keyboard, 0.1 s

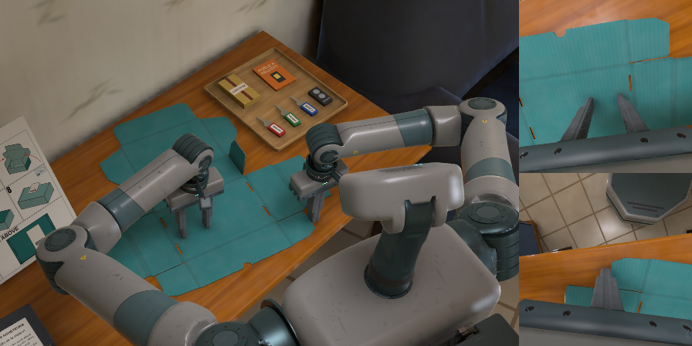R 194 1408 1048, 1 100 1, -87 1 -49, 0. L -86 1406 1002, 0 100 0, -87 0 -49, 50. Base. Camera 1420, 4 77 64, 100 -5 0

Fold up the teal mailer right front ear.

R> a1 r5 k1 j2
